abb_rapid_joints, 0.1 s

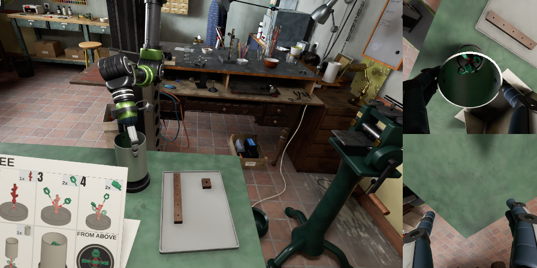R joints 0 65 13 13 -115 20, 700 -197 203, 1 0 -100, 95 -31 1, 126, tips 0 -75 146, 12 74 147, -12 74 147. L joints 8 7 108 -23 -82 -147, 540 327 183, -1 -1 -100, 71 70 -1, 91, tips 0 54 145, 12 -54 147, -12 -54 147. Torso joints 783. Base. Camera 1060 661 631, -82 -16 -56, -25 97 9
T_ROB_R: MoveAbsJ [-0.1,64.9,12.6,12.7,-114.9,19.5], vmax, fine, tool0;
T_ROB_R: g_MoveTo 126.1;
T_ROB_R: Set_thumb [0.0,-74.9,145.6];
T_ROB_R: Set_index [11.5,73.6,146.7];
T_ROB_R: Set_middle [-11.5,73.6,146.7];
T_ROB_L: MoveAbsJ [7.9,7.4,107.6,-22.7,-82.4,-146.8], vmax, fine, tool0;
T_ROB_L: g_MoveTo 91.2;
T_ROB_L: Set_thumb [0.0,54.3,145.2];
T_ROB_L: Set_index [11.5,-54.2,146.7];
T_ROB_L: Set_middle [-11.5,-53.8,146.8];
Set_torso [783.2];
Set_base [0.0,0.0,0.0];

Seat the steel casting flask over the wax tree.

T_ROB_L: MoveAbsJ [7.9,6.2,104.9,-23.0,-78.6,-145.2], vmax, fine, tool0;
T_ROB_L: g_MoveTo 76.7;
T_ROB_L: Set_thumb [0.0,17.8,141.3];
T_ROB_L: Set_index [11.5,-25.1,145.5];
T_ROB_L: Set_middle [-11.5,-23.8,144.8];
Set_base [-0.1,0.0,0.0];
